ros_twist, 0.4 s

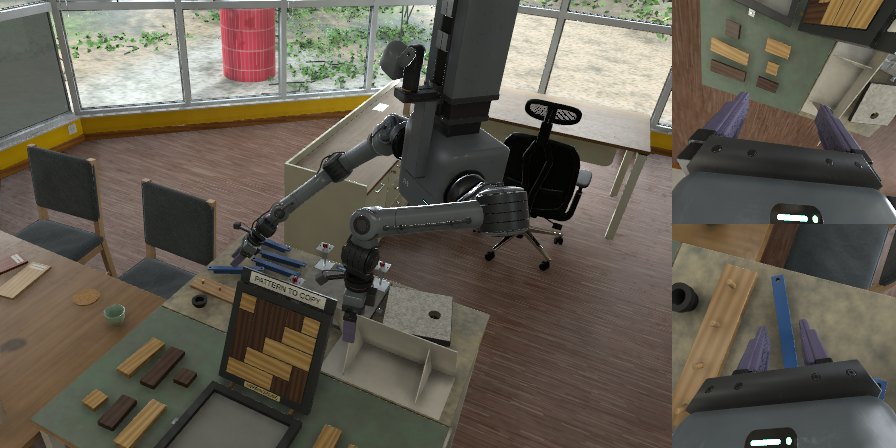R 560 -520 64, 58 -20 -79, -32 -95 0, 42. L 429 346 472, 0 0 -100, -60 -80 0, 94. Base. Camera 869 1233 1413, -32 -77 -55, -93 36 5

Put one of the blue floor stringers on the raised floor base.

right_twist: {linear: {x: -0.004, y: 0.002, z: -0.090}, angular: {x: -0.02, y: -0.01, z: 0.02}}
right_gripper: {position: 0.042}
left_twist: {linear: {x: 0.000, y: 0.000, z: 0.000}, angular: {x: 0.00, y: 0.00, z: 0.00}}
left_gripper: {position: 0.094}
cmd_vel: {linear: {x: 0.000, y: 0.000}, angular: {z: 0.000}}
